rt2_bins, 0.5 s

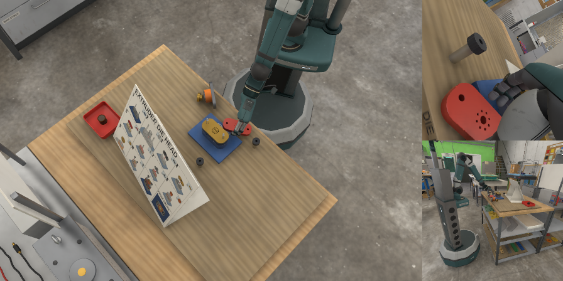R 515 -114 847, 18 -26 -95, 98 3 18, 68, tips 15 5 124, 21 87 125, 4 89 125. Base. Camera 1144 -68 2137, -38 -9 -92, -27 96 1

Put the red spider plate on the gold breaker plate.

0 128 128 123 127 127 127 115 128 133 128 128 124 128 128 122 128 128 128 128
